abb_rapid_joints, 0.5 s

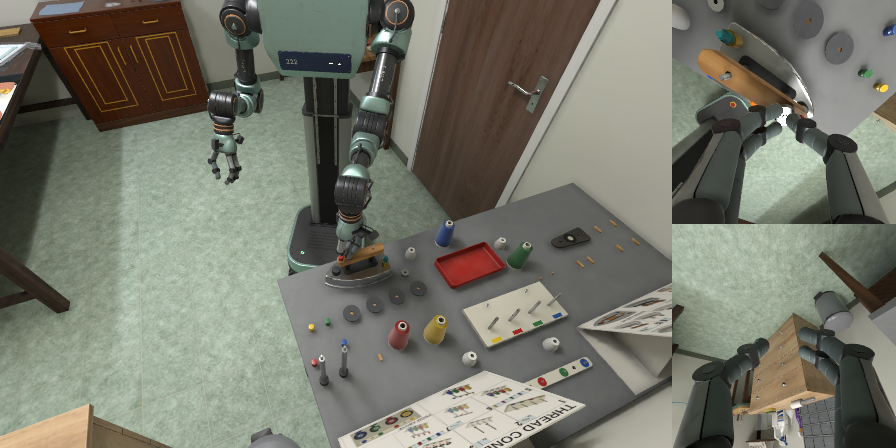R joints -15 8 138 0 -100 -64, 390 -278 188, 39 -11 -91, 36 93 5, 32, tips 0 -25 145, 12 24 147, -12 24 147. L joints 39 -9 63 -7 -102 154, 609 162 150, 0 0 -100, 87 -50 0, 3, tips 0 11 146, 12 -9 147, -12 -9 147. Torso joints 824. Base. Camera 1189 199 942, -65 -8 -76, -12 99 0
T_ROB_R: MoveAbsJ [-15.3,8.3,138.1,0.4,-99.8,-64.1], vmax, fine, tool0;
T_ROB_R: g_MoveTo 32.2;
T_ROB_R: Set_thumb [0.0,-25.2,145.1];
T_ROB_R: Set_index [11.5,24.0,146.6];
T_ROB_R: Set_middle [-11.5,24.0,146.6];
T_ROB_L: MoveAbsJ [39.3,-8.8,62.7,-7.0,-102.3,154.1], vmax, fine, tool0;
T_ROB_L: g_MoveTo 2.9;
T_ROB_L: Set_thumb [0.0,10.7,145.9];
T_ROB_L: Set_index [11.5,-9.4,146.7];
T_ROB_L: Set_middle [-11.5,-9.1,146.5];
Set_torso [824.0];
Set_base [0.0,0.0,0.0];

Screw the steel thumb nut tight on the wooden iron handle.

T_ROB_R: MoveAbsJ [-14.9,8.0,137.7,0.2,-100.0,-64.3], vmax, fine, tool0;
T_ROB_R: g_MoveTo 32.3;
T_ROB_R: Set_thumb [0.0,-25.5,145.2];
T_ROB_R: Set_index [11.5,24.4,146.7];
T_ROB_R: Set_middle [-11.5,24.4,146.7];
T_ROB_L: MoveAbsJ [39.7,-8.7,60.4,-7.0,-100.7,138.1], vmax, fine, tool0;
T_ROB_L: g_MoveTo 3.3;
T_ROB_L: Set_index [11.5,-9.4,146.6];
T_ROB_L: Set_middle [-11.5,-9.6,147.2];
Set_base [0.0,-0.1,0.0];
